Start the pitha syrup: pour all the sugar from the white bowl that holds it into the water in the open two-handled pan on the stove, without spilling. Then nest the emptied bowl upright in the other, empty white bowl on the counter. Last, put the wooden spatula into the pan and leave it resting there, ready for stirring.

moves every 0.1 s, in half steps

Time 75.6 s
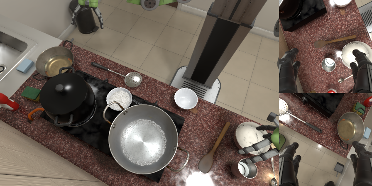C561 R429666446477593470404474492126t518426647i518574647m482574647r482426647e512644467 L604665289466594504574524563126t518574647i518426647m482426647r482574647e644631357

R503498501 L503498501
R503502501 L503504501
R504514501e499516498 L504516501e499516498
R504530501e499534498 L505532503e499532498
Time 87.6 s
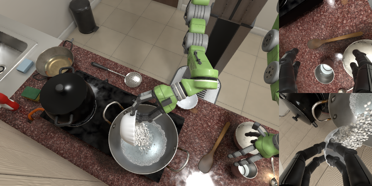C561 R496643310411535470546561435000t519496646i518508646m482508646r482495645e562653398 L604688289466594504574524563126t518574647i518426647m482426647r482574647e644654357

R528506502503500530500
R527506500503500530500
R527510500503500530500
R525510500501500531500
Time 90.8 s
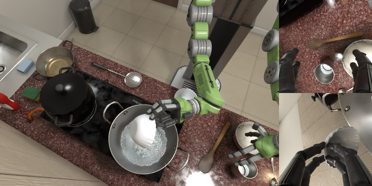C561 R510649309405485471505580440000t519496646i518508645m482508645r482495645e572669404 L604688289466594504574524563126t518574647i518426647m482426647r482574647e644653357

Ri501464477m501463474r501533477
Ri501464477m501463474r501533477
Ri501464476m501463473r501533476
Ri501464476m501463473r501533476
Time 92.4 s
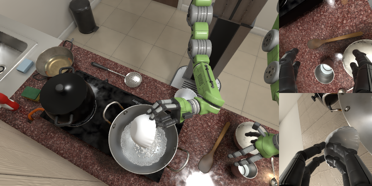C561 R510649309405485471505580440000t519496646i518508645m482508645r482495645e572669404 L604688289466594504574524563126t518574647i518426647m482426647r482574647e644653357

Ri502464477m501463474r502533477
Ri502464477m501463474r502533477
Ri502464477m501463474r502533477
Ri502464477m501463474r502533477
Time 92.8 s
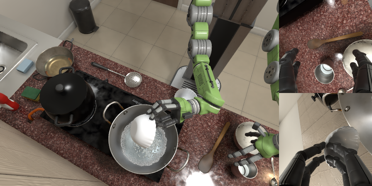C561 R510649309405485471505580440000t519496646i518508646m482508645r482495645e572669404 L604688289466594504574524563126t518574647i518426647m482426647r482574647e644653357

Ri502464477m501463474r502533477
Ri502464477m502463474r502533477
R501496510497500497500i502464477m502463474r502533477
R505494515491502492500i502464477m502463474r502533477
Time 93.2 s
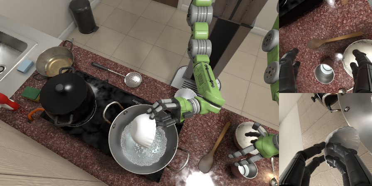C561 R510648309405486472507579439000t519496646i518508646m482508645r482495645e572669404 L604688289466594504574524563126t518574647i518426647m482426647r482574647e644653357

R514492525484504484500i502464477m502463474r502533477
R522488535477506474500i502464477m502463474r502533477
R529486543470508465500i502464477m502463474r502533477
R534488548464508459500i502464477m502463474r502533477
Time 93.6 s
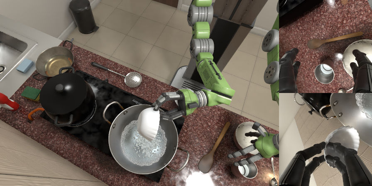C561 R516647317403502477519564425000t519496646i518508646m482508645r482495645e575669405 L605688289466594504574524563126t518574647i518426647m482426647r482574647e644653357

R537490549460508454500i502464477m502463474r502533477
R539496549460508452500i502464477m502463474r502533477
R540498546461508451500i502464477m502463474r502533477
R541502542463506449500i502464477m502463474r502533477
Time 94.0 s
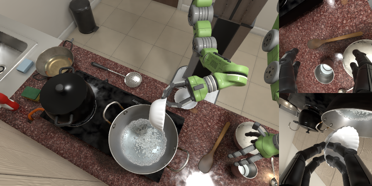C561 R524647326408530477532530410000t519496646i518508646m482508645r482495645e578669407 L605688289466594504574524563126t518574647i518426647m482426647r482574647e644653357

R542506541465506448500i502464477m502463474r502533477
R543510543465504448500i502464477m502463474r502533477
R546514544466504446500t498528481i502464477m502463474r502533477
R545518549468504445500i502464477m502463474r502533477
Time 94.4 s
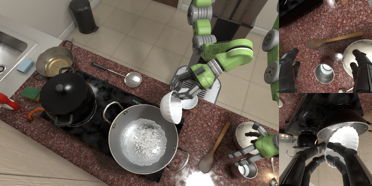C561 R535651335425557467535492406000t518496646i518508646m482508645r482495645e578669410 L605688289466594504574524563126t518574647i518426647m482426647r482574647e644653357

R544526553470504445500i502464477m502463474r502533477
R545534557472504444500i502464477m502463474r502533477
R545546563475504443500i502464477m502463474r502533477
R543556568477504442500i502464477m502463474r502533477
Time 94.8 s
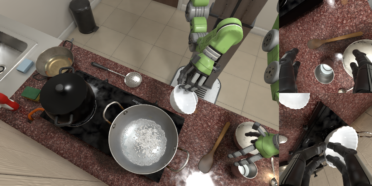C561 R546660347452575455523461411000t518496646i518508646m482508646r482495645e575674420 L605688289466594504574524563126t518574647i518426647m482426647r482574647e644653357

R540566573482504443500i502464477m502463474r502533477
R539578576484506442500i502464477m502463474r502533477
R536586575489508447500i502464477m502463474r502533477
R534594573496506455500i502464477m502463474r502533477
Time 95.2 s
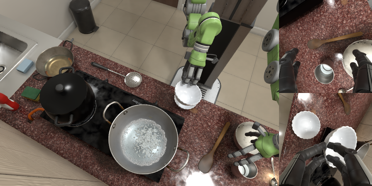C561 R555678362482583447500447415000t518496646i518508646m482508646r482495645e571686438 L604688289466594504574524563126t518574647i518426647m482426647r482574647e644653357

R531590564502506466500i502464476m502463474r502533477
R525580553505504475500i502464476m502463474r502533477
R517562541506502486500i502464476m502463474r502533477
R511542528506502494500i502464476m501463474r502533477
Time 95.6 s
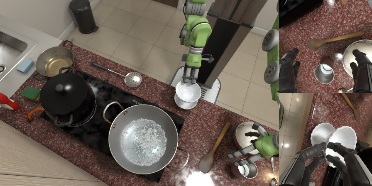C561 R560693372494586450490450414000t518496646i518508646m482508646r482495645e571698452 L604688289466594504574524563126t518574647i518426647m482426647r482574647e644653357

R505524517506502498500i502464476m501463474r502533477
Rt499528480i502464476m501463474r502533477e503472530
R501500502i502464476m501463474r502533477
Ri501464476m501463474r501533477
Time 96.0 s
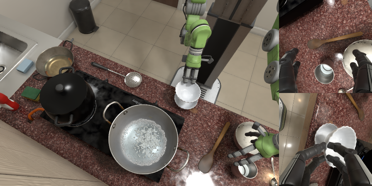C561 R561696373494587452490451413000t518496646i518508646m482508646r482495645e572699454 L604688289466594504574524563126t518574647i518426647m482426647r482574647e644653357

Ri501464476m501463474r501533477
Ri501464476m501463474r501533477
Ri501464476m501463474r501533477
R501498502i501464476m501463474r501533477
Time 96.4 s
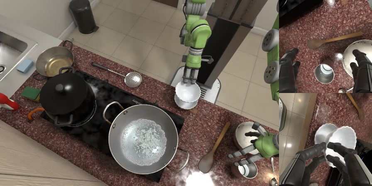C561 R561696373494587452490452413000t518496646i518508646m482508646r482495645e572699454 L604688289466594504574524563126t518574647i518426647m482426647r482574647e644653357

Ri501464476m501463474r501533477e502470525
Ri501464476m501463474r501533477e502470525
Ri501464476m501463474r501533477e502470525
Ri501464476m501463474r501533477e502470525
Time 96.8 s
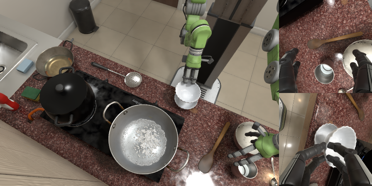C561 R561696373494587452490452413000t518496646i518508646m482508646r482495645e572699454 L604688289466594504574524563126t518574647i518426647m482426647r482574647e644653357

Ri501464476m501463474r501533477
Ri501464476m501463474r501533477
Ri501464476m501463474r501533477
Ri501464476m501463474r501533477
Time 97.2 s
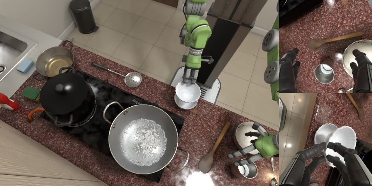C561 R561696373494587452490452413000t518496646i518508646m482508646r482495645e572699454 L604688289466594504574524563126t518574647i518426647m482426647r482574647e644653357

Ri501464476m501463474r501533477
R501502502499498498500i501464476m501463474r501533477
R503510501i501464476m501463474r501533477
R503524501502498499500i501464476m501463474r501533477
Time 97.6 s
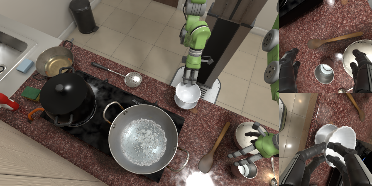C561 R561698373495588452490452413000t518496646i518508646m482508646r482495645e572700454 L604688289466594504574524563126t518574647i518426647m482426647r482574647e644653357

R504538501504498499500i501464476m501463474r501533477
R504542501503498497500i501464476m501463474r501533477
R505542503501498497500i501464476m501463474r501533477
R503534503502498499500i501464476m501463474r501533477
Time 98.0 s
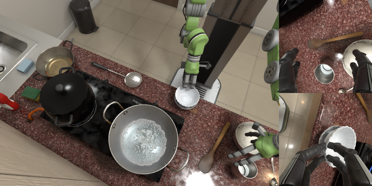C561 R562707373497589455491455411000t518496646i518508646m482508646r482495645e572702458 L604688289466594504574524563126t518574647i518426647m482426647r482574647e644653357

R501526502500498500500i501464476m501463474r501533477
R501516502i501464476m501463474r501533477
R501508502i501464476m501463474r501533477
Ri501464476m501463474r501533477
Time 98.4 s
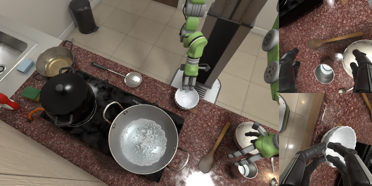C561 R562711373497589455491455411000t518496646i518508646m482508646r482495645e573703461 L604688289466594504574524563126t518574647i518426647m482426647r482574647e644653357

R499500504i501464476m501463474r501533477
Ri501464476m501463474r501533477
Ri501464476m501463474r501533477
R501498502500500500500t499526482i501466479m501466477r501530480 Lt500499500i500501500m500501500r500499500
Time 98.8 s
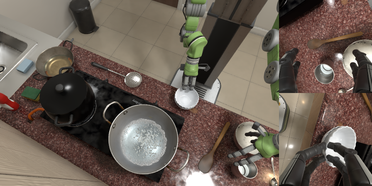C561 R562711373497589455491455411000t518496646i518508646m482508646r482495645e573703461 L604688289466594504574524563126t518574647i518426647m482426647r482574647e644653357

Rt500512494i501483493m501483492r501515493 L499490504497506499500t500493500i500507500m500507500r500493500
R501496502t500499500i500499500m500500501r500501500 L495480506495514497500t500488500i500512500m500512500r500488500
Ri500501500m500501500r500499500 L488474510492526494500t500489500i500511500m500511500r500489500
R499496503t500499499i500501499m500501499r500499499 L481470514488540489500t500491500i500511500m500511500r500489500
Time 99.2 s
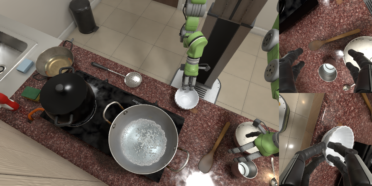C561 R562711373497589455491455411001t519493646i518511647m482510647r482493646e573703461 L603684290470595505583524550107t518561647i518439647m482439647r482562647e643650357

R499496503t500499499i500501499m500501499r500499499 L478474516486550488500t500494500i500511500m500511500r500489500
Rt500497499i500503499m500503499r500497499 L478484517485556486500t500495500i500511500m500511500r500489500
R501496502t500488500i500510500m500510500r500489500 L476496518485560486500t500495500i500511500m500511500r500489500
R501494502t500487501i500513500m500512500r500487501 L476504518486560488500t500493500i500511497m500511497r500489497
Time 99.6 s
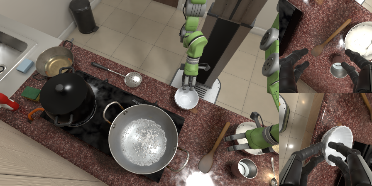C561 R562710373497589455491455411015t519486646i518517646m482516646r482487645e572703461 L598682293482598504598518508086t518554647i518452647m482452647r482548647e637644359

R501490502i500508501m500508501 L478514517488558487500t500492500i500511493m500511493r500489493
R501484504i500502500r500495501 L479524519489560485500t500492500i500512487m500512487r500488487
R499470504500502500500i500499500 L478538517491560486500t500492497i500512487m500512487r500488487
R494452506500504500500 L481558519491556486500t500491493i500511491m500511491r500489491
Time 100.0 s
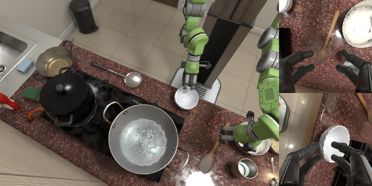C561 R562705373497589455491455411026t519479647i518522646m482522647r482479646e572702458 L594689296493600502593507463059t518543645i518468633m482468633r482532633e632643362

R482438508500510500500 L486572517494546489500t500491490i500503496m500503496r500497496
R470432510500514500500 L491576518496534493500t500489487i500502499m500502499r500498499
R457430510499518503500 L495572516496524495500t500489490i500503499m500503499r500497499
R438428516499522503500 L500558513497514497500t500491495
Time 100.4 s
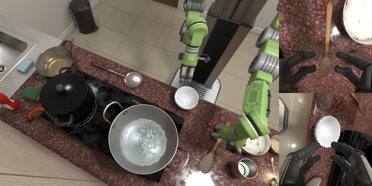C561 R554691375491589456481455413026t519479647i518521646m482522647r482479646e571694453 L592705299500600500581500442041t518529631i518472631m482472631r482528631e629652366

R430434516497522503500 L501540510t500500503i500506498m500506498r500494498
R439452513497518503500 L502520506t500507504i500501500m500501500r500499500
R459472509496512501500 L501504502500500500500t500501499e500496500
R482488504 Lt500497496e499490498
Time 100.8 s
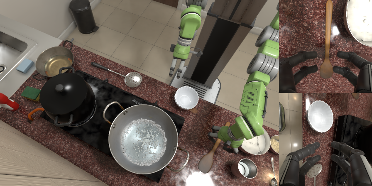C561 R542683378486588455471453416026t519479647i518521646m482522647r482479646e568685453 L592709300500600500580500441040t518531633i518475630m482475630r482525630e630655367

R496494501
R503496501501500502500
Lt500498500
Lt500498500
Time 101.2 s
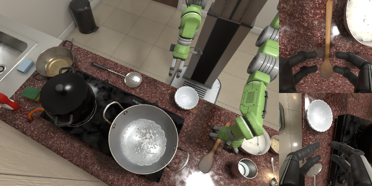C561 R542682377485588456471453416026t519479647i518521646m482522647r482479646e568685453 L592709300500600500581500441037t518527631i518474630m482474630r482526630e630654367

hold
hold
L501498504
hold
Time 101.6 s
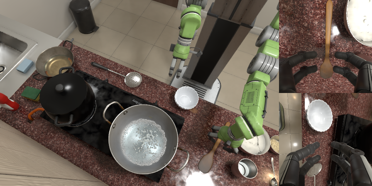C561 R542682377485588456471453416026t519479647i518521646m482522647r482479646e568685453 L592709300500600500581500441036t518526631i518474630m482474630r482526630e630655367

L503496503
hold
hold
R501500502 L501500502
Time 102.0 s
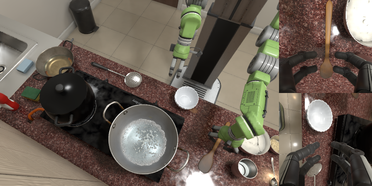C561 R542682377485588456471453416026t519479647i518521646m482522647r482479646e568685453 L592709300500600500581500441036t518526631i518474630m482474630r482526630e630655367

hold
hold
hold
R515502501500496500500t500505500i500496500m500495500r500504500
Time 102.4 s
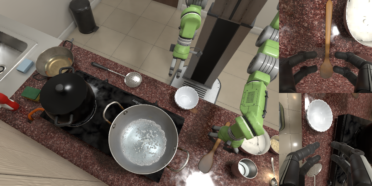C561 R542682377485588456472453416026t519479647i518521646m482521647r482479646e568685453 L592709300500600500581500441036t518526631i518474630m482474630r482526630e630654367

R533510498498492501500r500505500
R554526493496488501500t500505500i500496500m500495500
R570542490496482501500t500505500i500496500m500494500r500505500
R571562492498480501500t500505500i500496500m500495500r500505500
